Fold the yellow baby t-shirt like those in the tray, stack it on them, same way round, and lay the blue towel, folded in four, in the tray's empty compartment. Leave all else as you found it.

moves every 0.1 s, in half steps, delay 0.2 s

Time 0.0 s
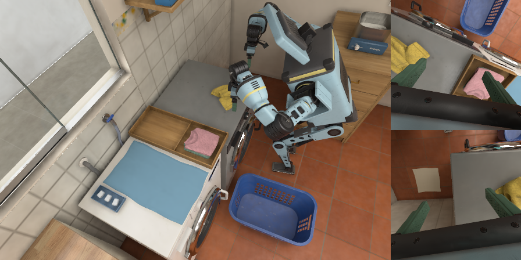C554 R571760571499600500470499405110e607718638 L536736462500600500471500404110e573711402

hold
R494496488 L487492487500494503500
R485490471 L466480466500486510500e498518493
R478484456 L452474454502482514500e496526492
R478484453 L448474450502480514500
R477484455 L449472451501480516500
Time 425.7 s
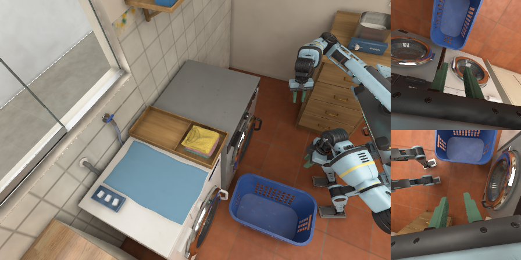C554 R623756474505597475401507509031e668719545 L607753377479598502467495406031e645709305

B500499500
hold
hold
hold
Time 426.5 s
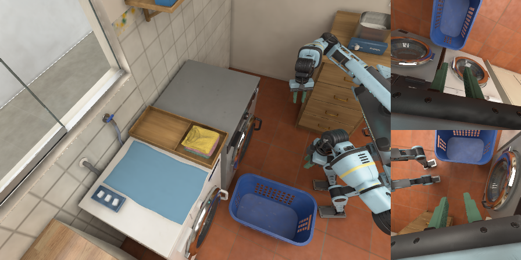C554 R623756473505597475401507509031e669719545 L607753377479598502467495406031e645709305

hold
hold
hold
hold
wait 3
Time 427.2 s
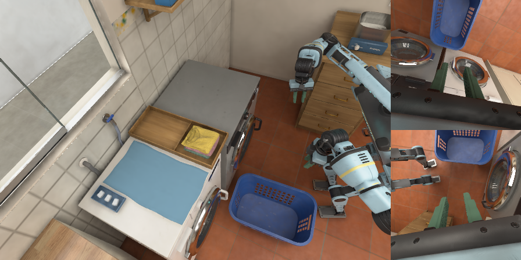C554 R623756474505597475401507509031e669719545 L607753377479598502467495406031e645709305

hold
B501499500
B501496501
B502495501
B502495501
B499501500
B494507499
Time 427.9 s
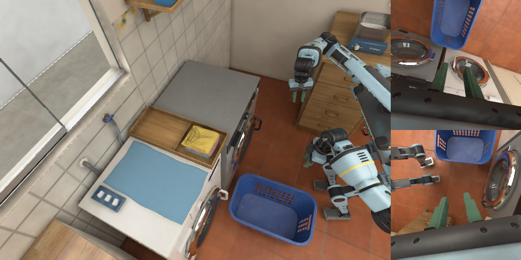C554 R622756475505597475401507509031e668719546 L607753379479598502467495406031e645709306

B486513497
B476519495
B468526493
B464530492
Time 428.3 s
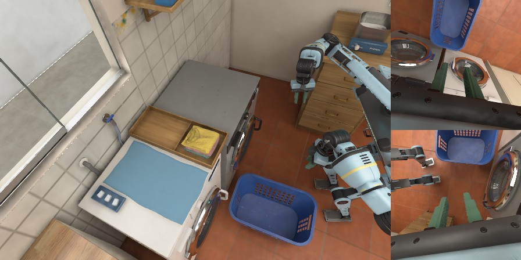C554 R626756472505597475401508509031e671719543 L609754375480598502466495406031e646709304

B464530492
B467527493
B473522494
B481516496
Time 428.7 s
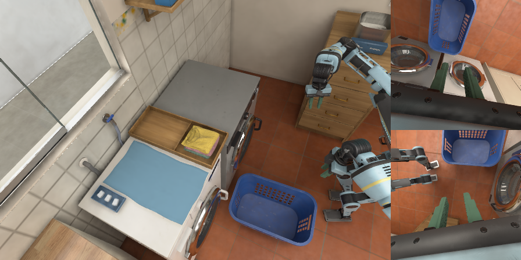C554 R642756460504597475401507511031e688719531 L624753364479598503464495407031e658709292

B491507498
B499502500
B502503499
B502507498
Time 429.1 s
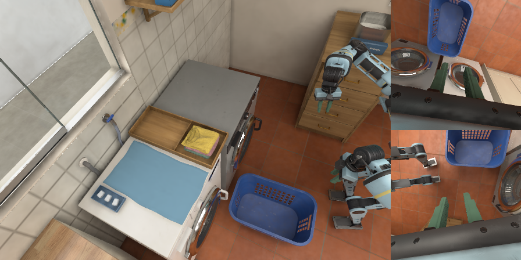C554 R649756454504597475401507512031e697719524 L630753358479598503463495407031e664709285

B501511497
B500514497
B500517496
B501520495
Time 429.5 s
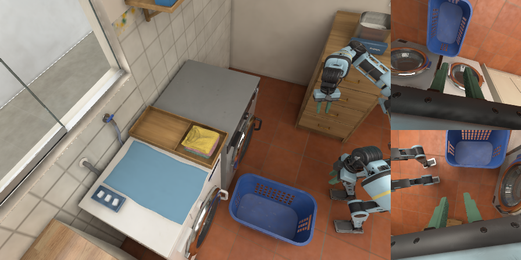C554 R648756452504597475401507513031e697719522 L628753356479598503463495407031e663709283

B502522495
B502525494
B502527494
B502530493
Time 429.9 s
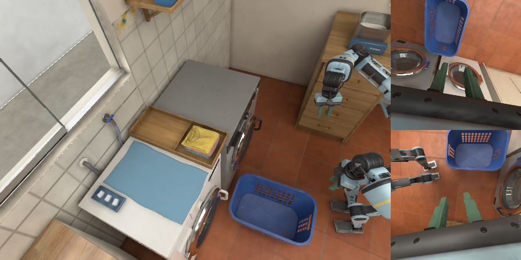C554 R647756445503597475401507514031e697719514 L626753349479598503461495408031e660709276

B503532492
B503533492
B503535492
B503536491
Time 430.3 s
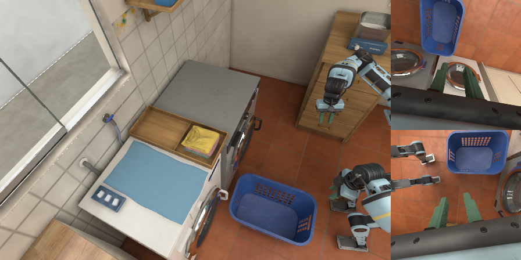C554 R646756434503597475402507517031e697719503 L622753339479598503459495409031e655709265

B503537491
B503538491
B503539491
B504539490
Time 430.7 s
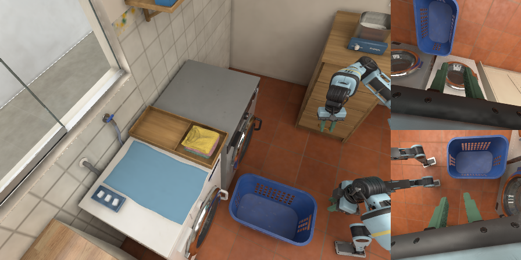C554 R643756421502597475402507519031e697719489 L617753327480598504457495410031e648709253

B504539490
B503539491
B503538491
B503537491
